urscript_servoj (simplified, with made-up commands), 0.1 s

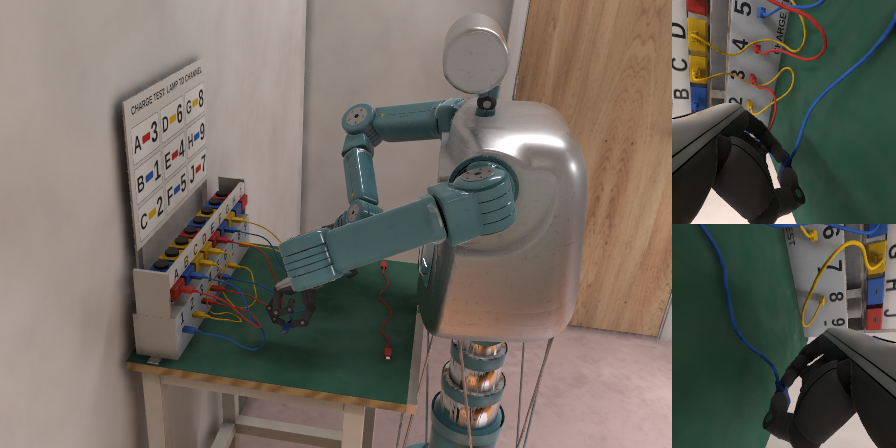R joints 85 25 -125 120 29 -103 96, 400 -202 33, 2 -57 -82, 100 3 0, 4, tips 18 33 106, 18 59 108, 6 46 62. L joints 78 20 -113 114 27 -109 86, 414 154 45, 4 58 -81, -100 7 0, 4, tips 18 -34 106, 18 -60 108, 7 -45 62. Torso joints 318. Base. Camera 155 1277 847, 13 -89 -43, -98 -17 5
right: servoj([1.4811, 0.4291, -2.1809, 2.0869, 0.5065, -1.8028, 1.6805])
right: rq_move(244)
right: set_thumb([0.018, 0.033, 0.106])
right: set_index([0.018, 0.059, 0.108])
right: set_middle([0.006, 0.046, 0.062])
left: servoj([1.3570, 0.3569, -1.9698, 1.9942, 0.4628, -1.8948, 1.4942])
left: rq_move(245)
left: set_thumb([0.018, -0.034, 0.106])
left: set_index([0.018, -0.060, 0.108])
left: set_middle([0.007, -0.045, 0.062])
set_torso([0.318])
set_base([0.000, 0.000, 0.0000])

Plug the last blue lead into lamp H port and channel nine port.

right: servoj([1.5460, 0.4846, -2.2522, 2.1737, 0.4107, -1.7168, 1.6140])
right: rq_move(255)
right: set_thumb([0.019, 0.041, 0.103])
right: set_index([0.020, 0.052, 0.104])
right: set_middle([0.006, 0.045, 0.063])
left: servoj([1.4128, 0.3335, -1.9703, 2.0621, 0.4588, -1.8758, 1.4200])
left: rq_move(255)
left: set_thumb([0.019, -0.040, 0.103])
left: set_index([0.019, -0.053, 0.105])
